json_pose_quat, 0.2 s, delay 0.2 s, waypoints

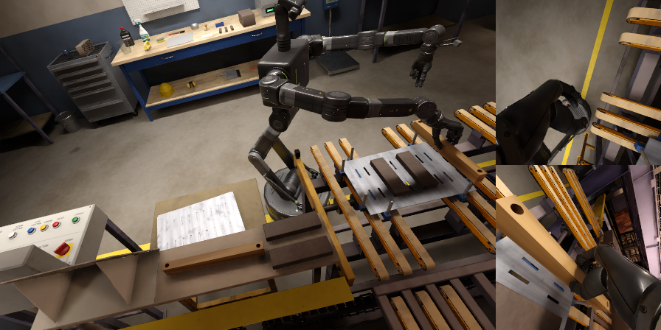R 728 -168 280, 28 -23 -93, 77 63 7, 23, tips 15 27 124, 24 65 125, 6 65 125, -10 43 56, -22 42 51. L 606 236 310, -3 -65 -76, 2 -76 65, 28, tips 15 -26 124, 24 -68 125, 6 -68 125, -10 -40 66, -21 -39 59. Base. Camera 504 -1137 1065, -45 55 -70, 87 46 -18
{"right": {"position": [0.728, -0.168, 0.280], "rotation": [0.181, 0.426, 0.885, -0.046], "gripper": 0.023, "thumb": [0.015, 0.027, 0.124], "index": [0.024, 0.065, 0.125], "middle": [0.006, 0.065, 0.125], "ring": [-0.010, 0.043, 0.056], "little": [-0.022, 0.042, 0.051]}, "left": {"position": [0.606, 0.236, 0.310], "rotation": [0.346, 0.938, 0.002, -0.019], "gripper": 0.028, "thumb": [0.015, -0.026, 0.124], "index": [0.024, -0.068, 0.125], "middle": [0.006, -0.068, 0.125], "ring": [-0.010, -0.040, 0.066], "little": [-0.021, -0.039, 0.059]}, "base": [0.000, 0.000, 0.000]}

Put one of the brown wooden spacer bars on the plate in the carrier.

{"right": {"position": [0.728, -0.170, 0.275], "rotation": [0.182, 0.429, 0.883, -0.045], "gripper": 0.008, "thumb": [0.016, 0.047, 0.118], "index": [0.022, 0.055, 0.122], "middle": [0.006, 0.055, 0.121], "little": [-0.021, 0.041, 0.051]}, "left": {"position": [0.607, 0.237, 0.310], "index": [0.024, -0.069, 0.125], "ring": [-0.010, -0.041, 0.065]}}
